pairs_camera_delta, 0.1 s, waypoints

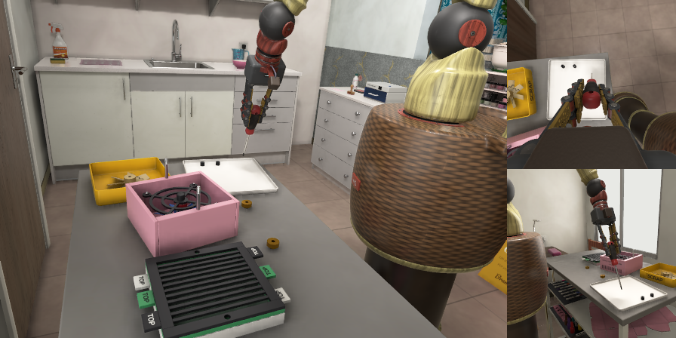R -1 -150 1016, -20 68 71, 95 -6 32, 30. Camera 434, 7 -92 -37

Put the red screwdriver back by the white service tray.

position x=+7 y=+13 z=+30 rotation rx=+3.5 ry=+2.0 rz=+2.4 grip=-3
